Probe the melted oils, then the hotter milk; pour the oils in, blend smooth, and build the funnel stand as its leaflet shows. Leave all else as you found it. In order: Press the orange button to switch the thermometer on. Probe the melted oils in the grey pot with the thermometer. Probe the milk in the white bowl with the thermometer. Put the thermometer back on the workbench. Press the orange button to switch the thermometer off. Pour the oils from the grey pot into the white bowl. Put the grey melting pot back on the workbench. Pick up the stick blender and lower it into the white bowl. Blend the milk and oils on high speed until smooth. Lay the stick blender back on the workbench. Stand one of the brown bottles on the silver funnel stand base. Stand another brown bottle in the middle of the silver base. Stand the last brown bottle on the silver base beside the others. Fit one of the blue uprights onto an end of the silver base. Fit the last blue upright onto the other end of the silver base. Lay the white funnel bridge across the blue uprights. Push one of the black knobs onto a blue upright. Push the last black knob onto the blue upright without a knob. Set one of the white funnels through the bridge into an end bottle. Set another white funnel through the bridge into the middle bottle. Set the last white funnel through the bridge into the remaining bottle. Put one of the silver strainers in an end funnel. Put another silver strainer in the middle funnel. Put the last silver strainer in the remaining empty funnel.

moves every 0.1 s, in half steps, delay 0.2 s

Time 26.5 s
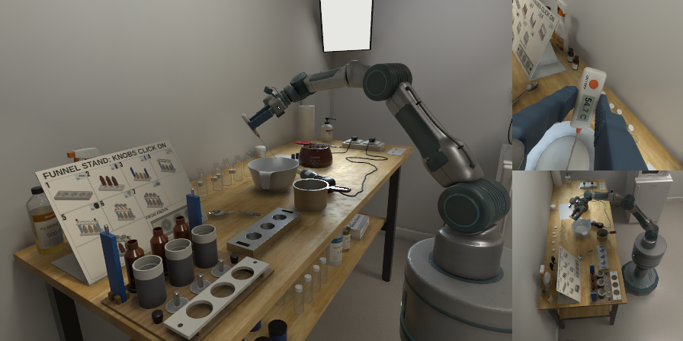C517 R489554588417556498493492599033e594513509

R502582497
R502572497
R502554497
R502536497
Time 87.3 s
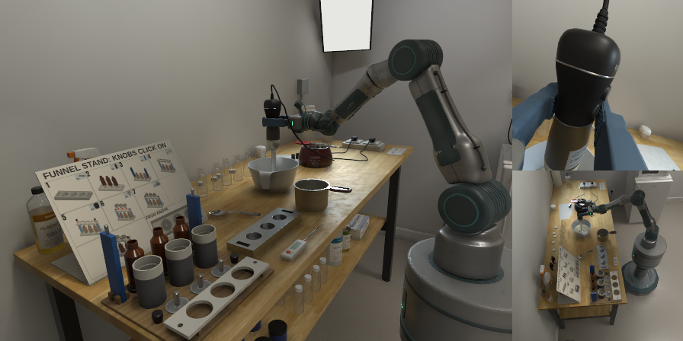C517 R510549598417500556556500583053e606498493

hold
hold
hold
hold
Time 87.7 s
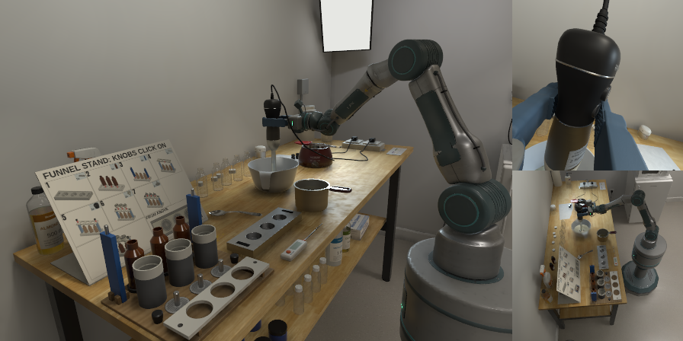C517 R510549598417500556556500583053e606498493

hold
hold
hold
hold
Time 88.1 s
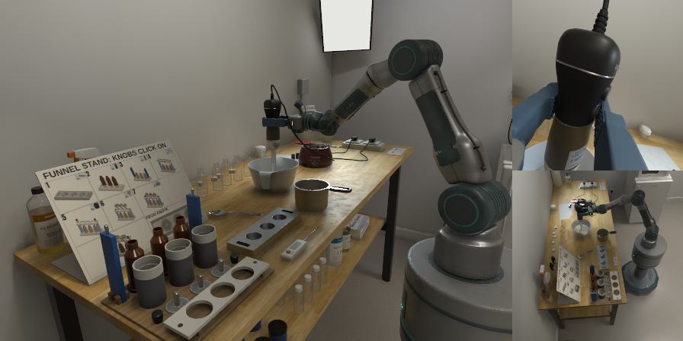C517 R510549598417500556556500583053e606498493

hold
hold
hold
hold
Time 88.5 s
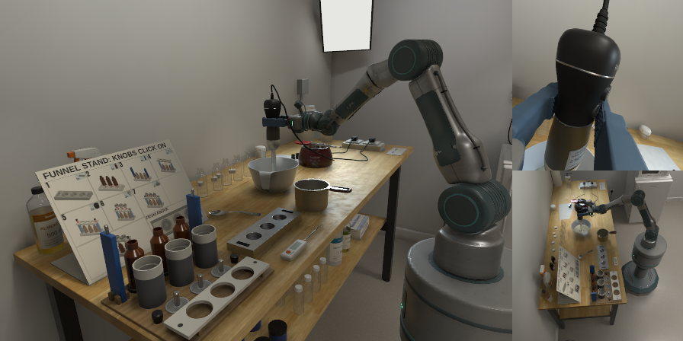C517 R510549598417500556556500583053e606498493

hold
hold
hold
hold
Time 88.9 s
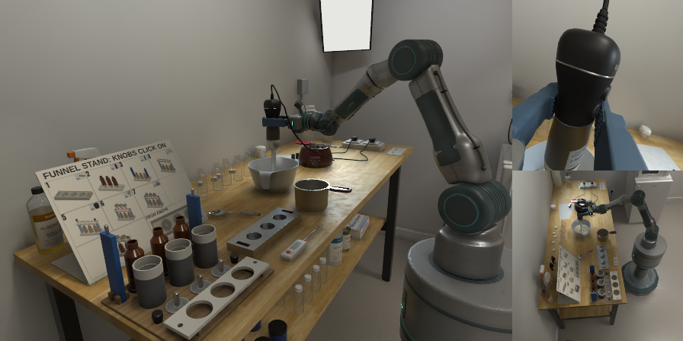C517 R510549598417500556556500583053e606498493

hold
hold
hold
hold
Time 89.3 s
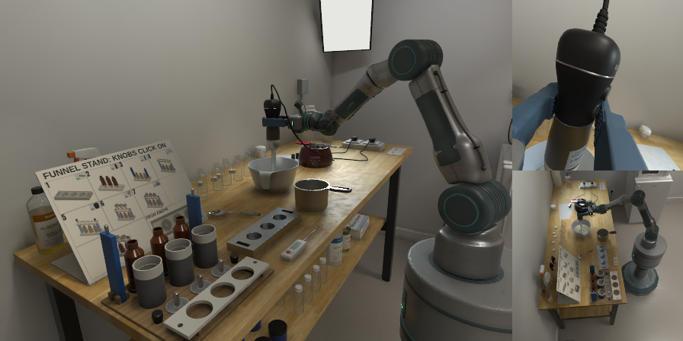C517 R510549598417500556556500583053e606498493

hold
hold
hold
hold
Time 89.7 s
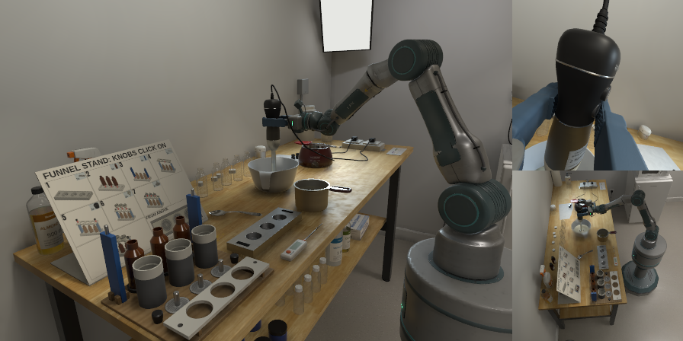C517 R510549598417500556556500583053e606498493

hold
hold
hold
hold
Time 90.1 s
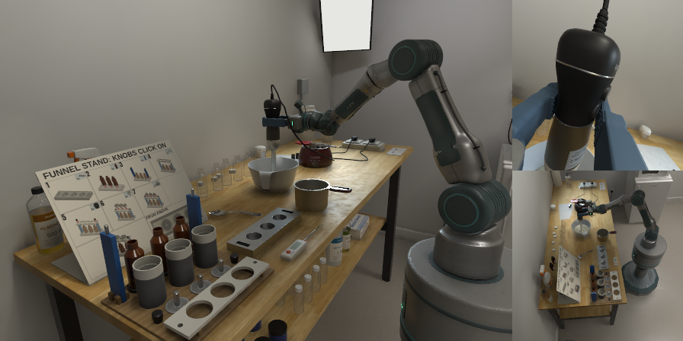C517 R510549598417500556556500583053e606498493

hold
hold
hold
hold
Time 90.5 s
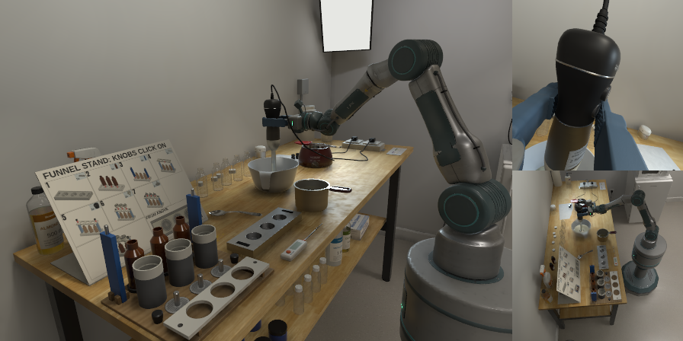C517 R510549598417500556556500583053e606498493

hold
hold
hold
hold
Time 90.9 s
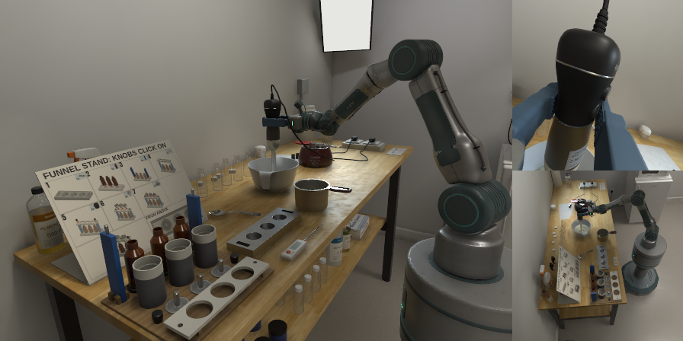C517 R510549598417500556556500583053e606498493

hold
hold
hold
hold
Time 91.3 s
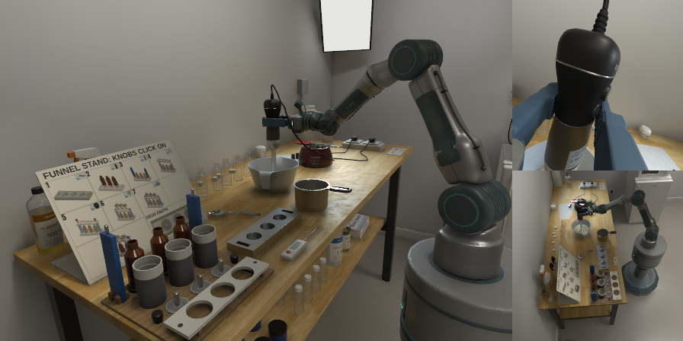C517 R510549598417500556556500583053e606498493

hold
hold
hold
hold
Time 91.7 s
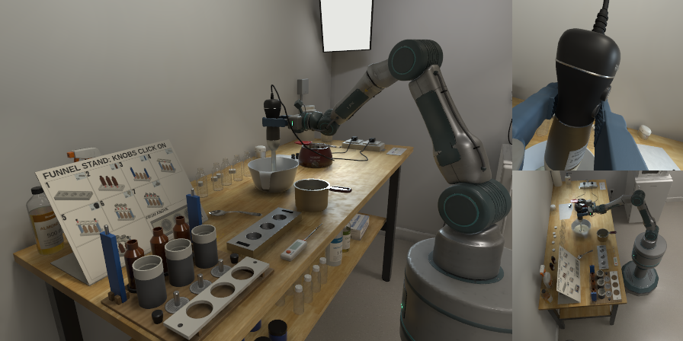C517 R510549598417500556556500583053e606498493

hold
hold
hold
hold
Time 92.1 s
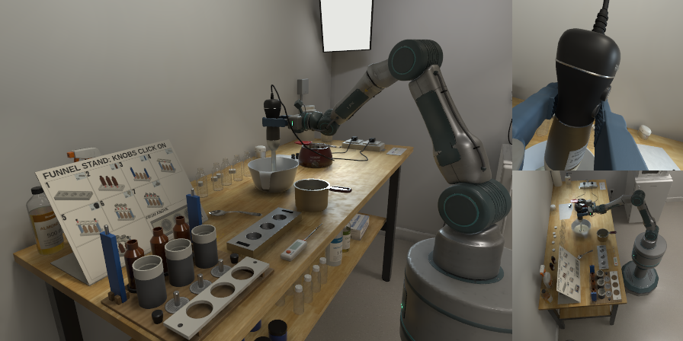C517 R510549598417500556556500583053e606498493

hold
hold
hold
hold
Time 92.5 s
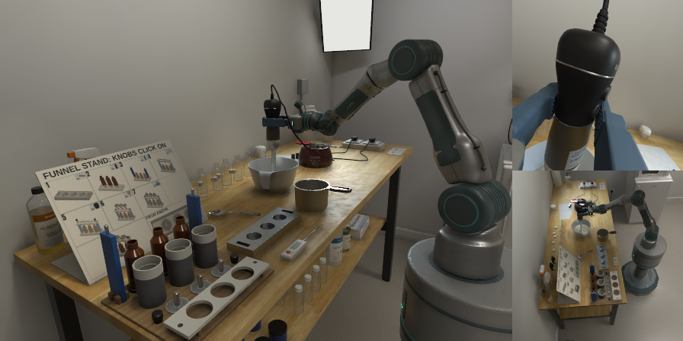C517 R510549598417500556556500583053e606498493

hold
hold
hold
hold
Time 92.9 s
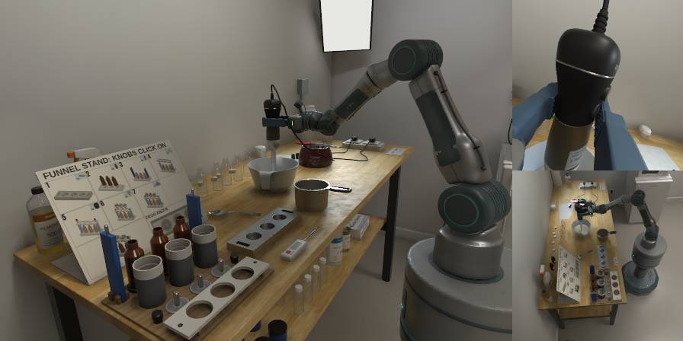C517 R510549598417500556556500583053e606498493

hold
hold
hold
hold
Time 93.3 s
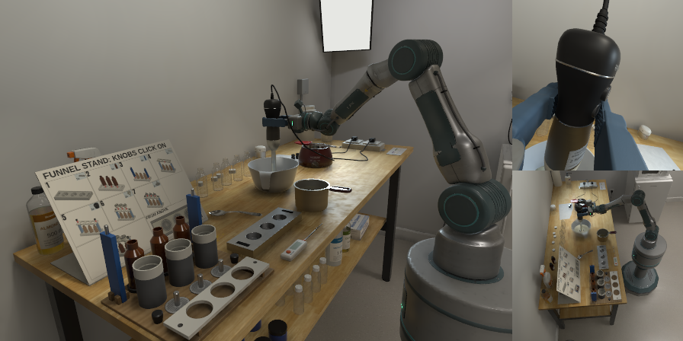C517 R510549598417500556556500583053e606498493

hold
hold
hold
hold
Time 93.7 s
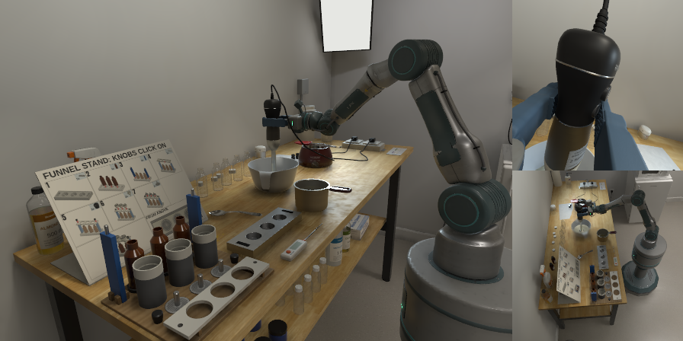C517 R510549598417500556556500583053e606498493

hold
hold
hold
hold
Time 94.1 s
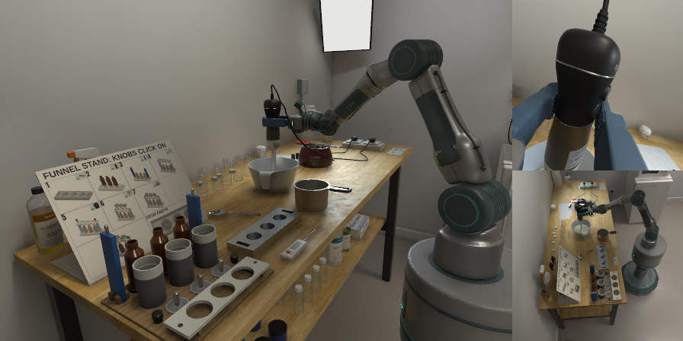C517 R510549598417500556556500583053e606498493

hold
hold
hold
hold
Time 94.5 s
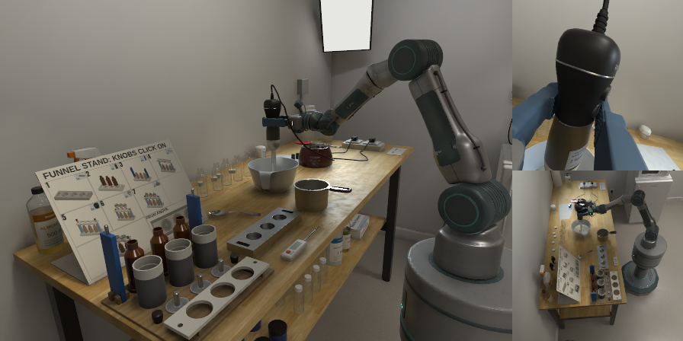C517 R510549598417500556556500583053e606498493

hold
hold
hold
hold
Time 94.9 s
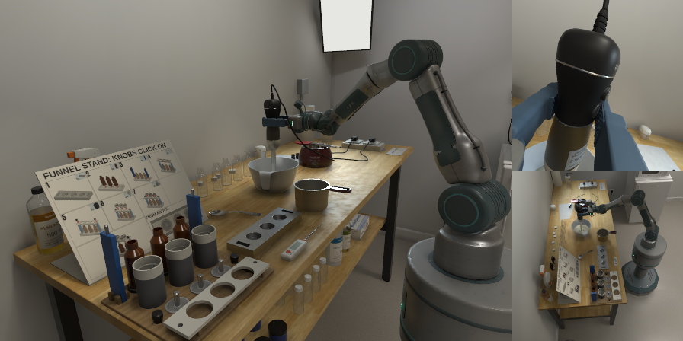C517 R510549598417500556556499583053e606498493

hold
hold
hold
hold
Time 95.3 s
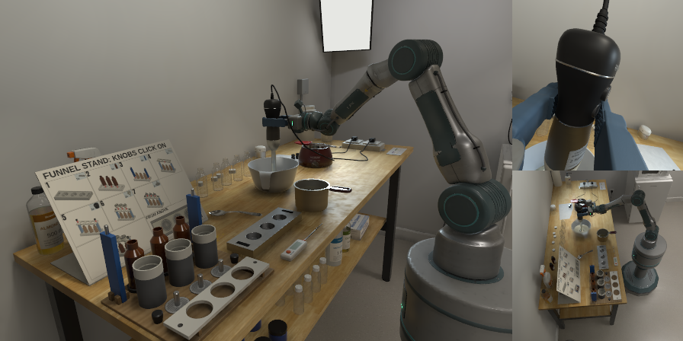C517 R510549598417500556556500583053e606498493

hold
hold
hold
hold
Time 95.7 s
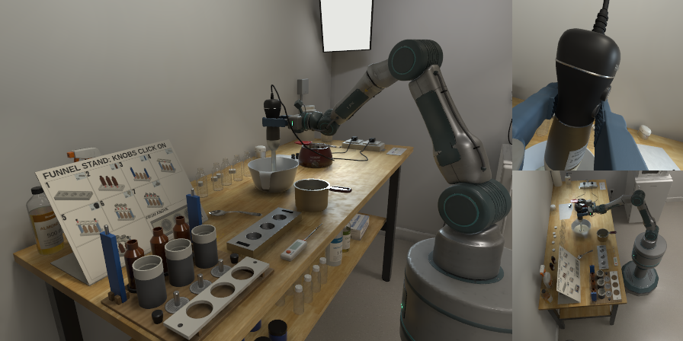C517 R510549598417500556556499583053e606498493

hold
hold
hold
hold
